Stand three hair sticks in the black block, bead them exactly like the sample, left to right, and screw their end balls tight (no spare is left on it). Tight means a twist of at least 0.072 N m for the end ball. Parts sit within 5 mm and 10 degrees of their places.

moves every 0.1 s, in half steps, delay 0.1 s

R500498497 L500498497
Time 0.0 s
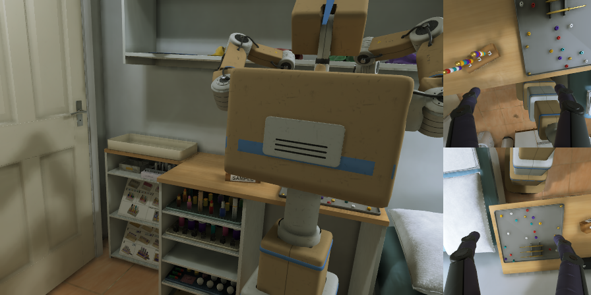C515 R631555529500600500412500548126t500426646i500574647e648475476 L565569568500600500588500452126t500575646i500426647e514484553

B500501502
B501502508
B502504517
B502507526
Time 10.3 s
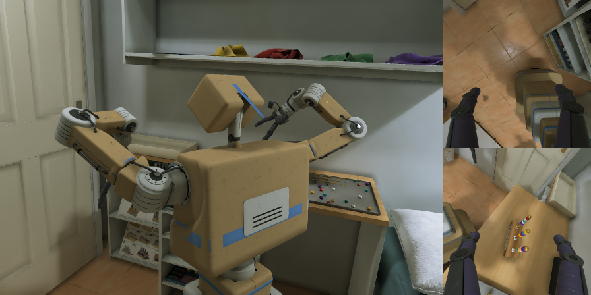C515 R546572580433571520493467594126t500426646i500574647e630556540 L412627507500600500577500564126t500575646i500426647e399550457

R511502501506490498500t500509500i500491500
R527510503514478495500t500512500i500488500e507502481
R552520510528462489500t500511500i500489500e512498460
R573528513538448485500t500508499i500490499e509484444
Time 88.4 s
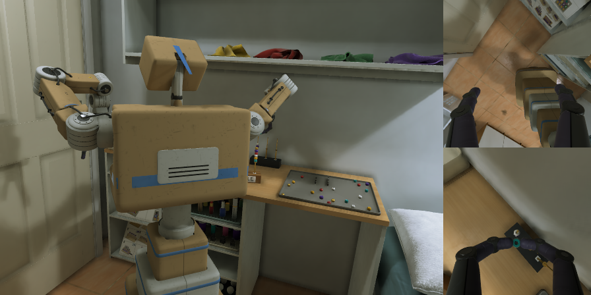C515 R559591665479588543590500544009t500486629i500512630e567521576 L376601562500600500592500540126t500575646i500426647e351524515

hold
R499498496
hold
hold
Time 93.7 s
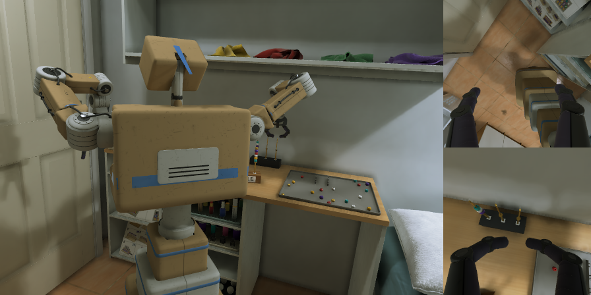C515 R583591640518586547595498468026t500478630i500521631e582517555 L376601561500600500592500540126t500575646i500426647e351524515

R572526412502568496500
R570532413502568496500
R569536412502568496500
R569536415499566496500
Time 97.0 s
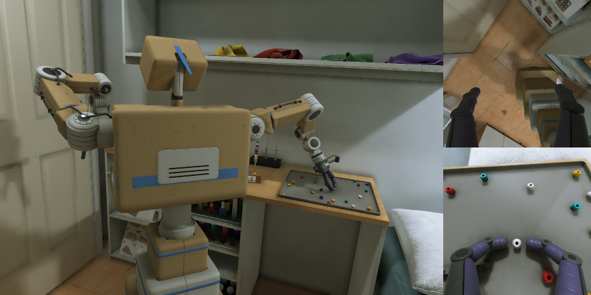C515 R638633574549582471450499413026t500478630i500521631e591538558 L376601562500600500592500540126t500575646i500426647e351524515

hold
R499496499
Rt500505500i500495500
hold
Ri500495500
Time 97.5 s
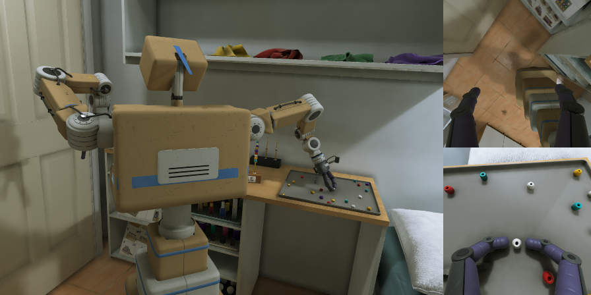C515 R638634574549582471450499413020t500482630i500518631e591538558 L376601562500600500592500540126t500575646i500426647e351524515

Rt500503500i500495500
Ri500495500
Rt500503500i500495500
Rt500503500i500495500
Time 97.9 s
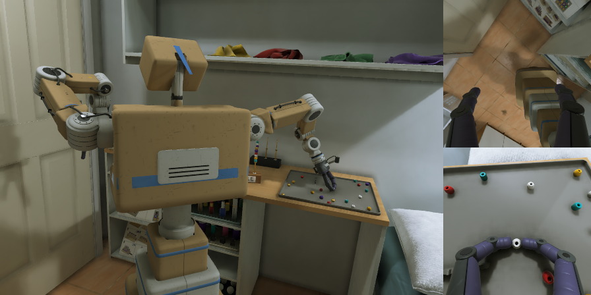C515 R638634574549582471450499413011t500485630i500513631e591538558 L376601562500600500592500540126t500575646i500426647e351524515

Rt500500499i500498499
Rt500502498i500495497
Rt500503497i500493495
hold
Rt500505498i500493497
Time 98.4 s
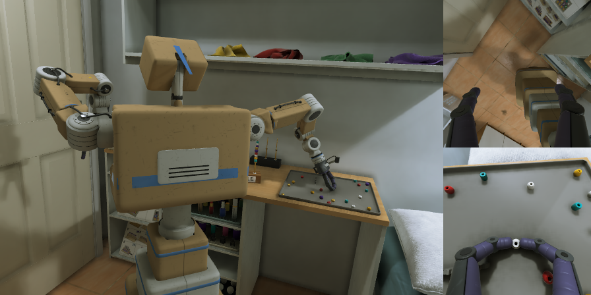C515 R638634574549582471450499413009t500485629i500511630e591538558 L376601562500600500592500540126t500575646i500426647e351524515

hold
hold
R500494497t500505498i500492496
R500490497
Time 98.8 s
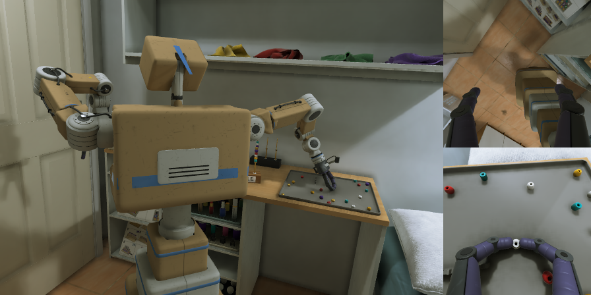C515 R638633574549582471450499413009t500486630i500511630e591538558 L376601562500600500592500540126t500575646i500426647e351524515

R499486496
R497482497
R499474499
R494464502500498500500
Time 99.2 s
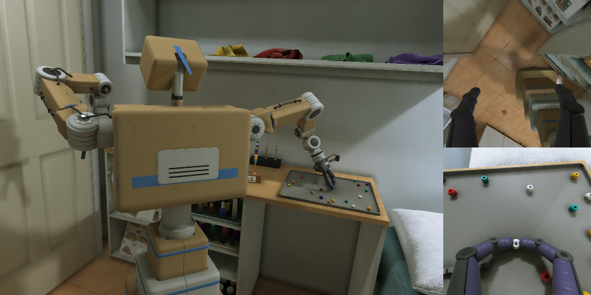C515 R638630574549582471450499413008t500486630i500511630e590536557 L376601562500600500592500540126t500575646i500426647e351524515

R478454520500482500500
R461446540501464501500
R446446559501450501500
R439452567500444500500
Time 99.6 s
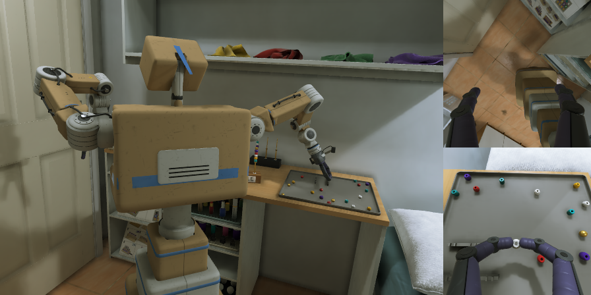C515 R631621582554583483471500404008t500486630i500511630e588526555 L376601561500600500592500540126t500575646i500426647e351524515

R436458573500440500500
R436460573500440500500
R435458574501438501500
R433456573501438501500
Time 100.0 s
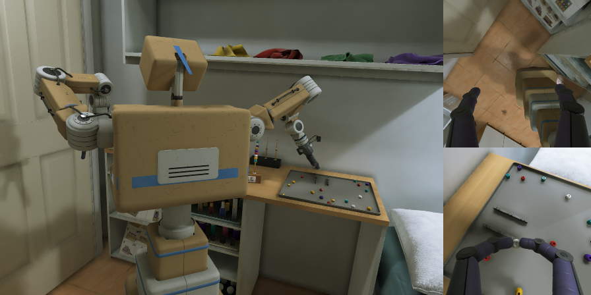C515 R617612599556582508515499401008t500486630i500511630e584519553 L376601562500600500592500540126t500575646i500426647e351524515

R433458573501438501500
R438458571501440501500
R438458571501440501500
R435458571500440500500
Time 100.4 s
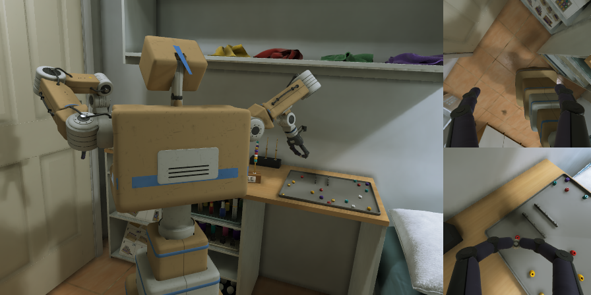C515 R603604615547583531556500417008t500486630i500511630e582515550 L376601562500600500592500540126t500575646i500426647e351524515

R433456573500438500500
R435458571501440501500
R436458573501438501500
R436460573501438501500
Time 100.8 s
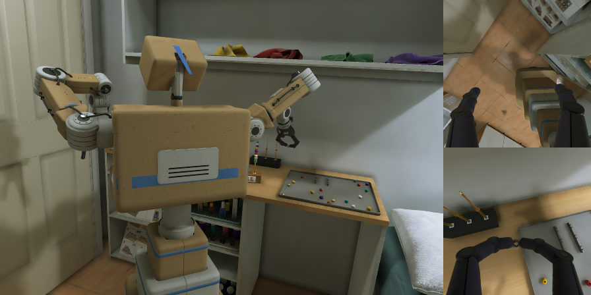C515 R589596632529583548586499449008t500486630i500511630e582513550 L376601562500600500592500540126t500575646i500426647e351524515

R435466574501438501500
R430470578501436501500
R432478577501438501500
R432484577501438501500
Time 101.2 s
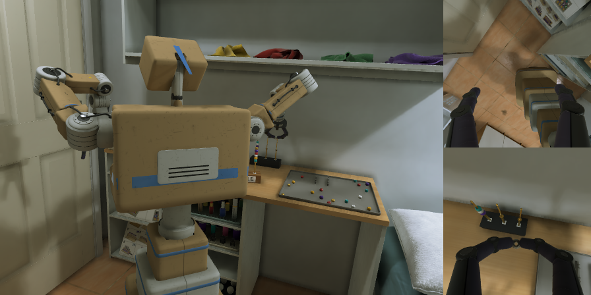C515 R574590648505583556600500492008t500486630i500511630e580515556 L376601562500600500592500540126t500575646i500426647e351524515

R436490573501442501500
R439494567501446501500
R456496547501460501500
R471498528501474501500
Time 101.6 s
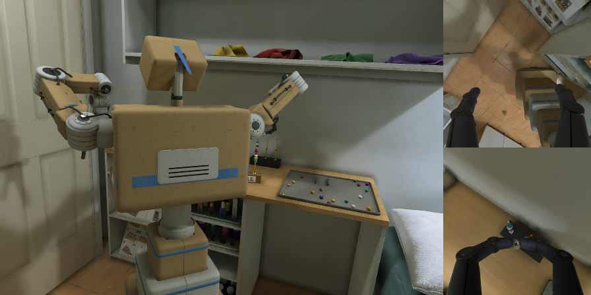C515 R562589662484583553596500529008t500486630i500511630e573518568 L376601562500600500592500540126t500575646i500426647e351524515

R487500512501488501500
R496502504501496501500
R497504500
R499504496
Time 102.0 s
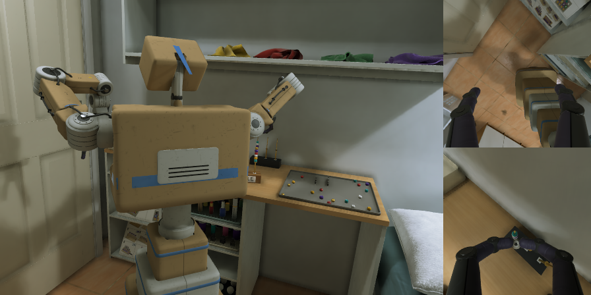C515 R560590665480583553594501534008t500486630i500511630e572519570 L376601562500600500592500540126t500575646i500426647e351524515

R499502496
hold
R500498497
hold
hold
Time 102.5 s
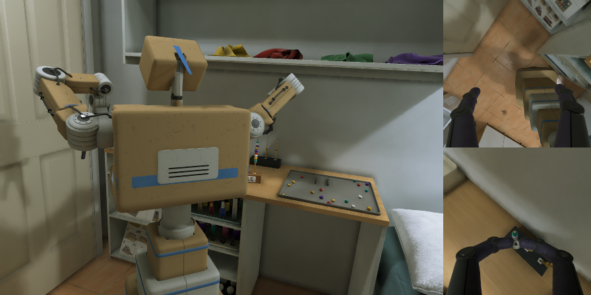C515 R560591665480583553594501534008t500486630i500511630e572519570 L376601562500600500592500540126t500575646i500426647e351524515

hold
R494498502
R491498511
R489498518
R488500519
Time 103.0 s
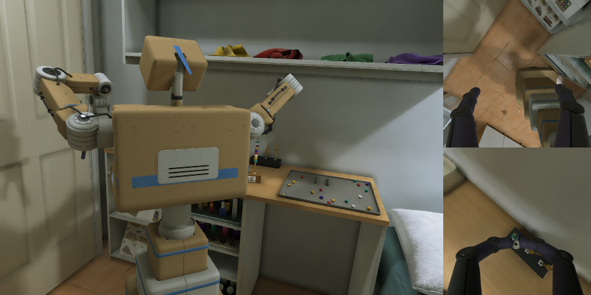C515 R558591667480583552594501534008t500486630i500511630e570520573 L376601562500600500592500540126t500575646i500426647e351524515

R491502514
R493502507
R496502501
R499504499
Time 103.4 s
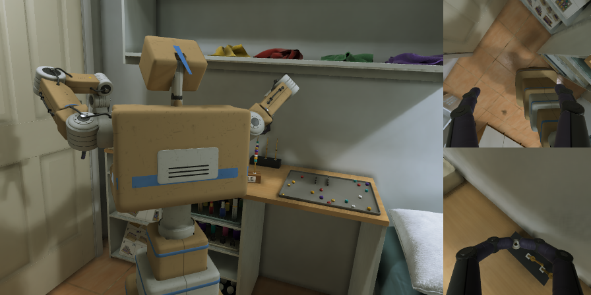C515 R557593670480583552594501534008t500486630i500511630e568521575 L376601562500600500592500540126t500575646i500426647e351524515

R500506497
R499510496
R499514496
R499516496
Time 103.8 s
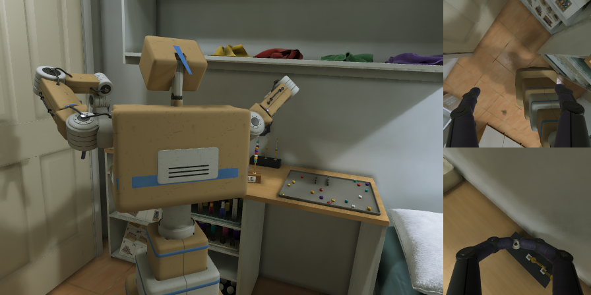C515 R557596670480583553594501534008t500486630i500511630e569522576 L376601562500600500592500540126t500575646i500426647e351524515

R499518496
R499520496
R500516497
R500510497
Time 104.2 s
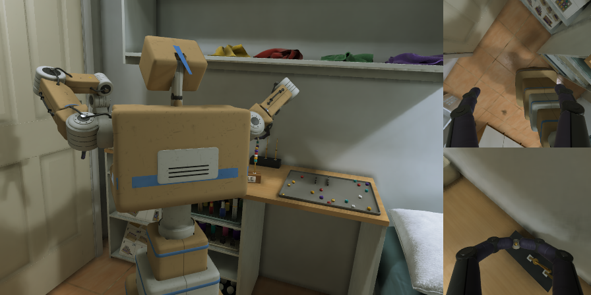C515 R557600670480583552594501534008t500486630i500511630e569524576 L376601562500600500592500540126t500575646i500426647e351524515

hold
hold
hold
Rt500502499i500496498
Rt500499500i500499500
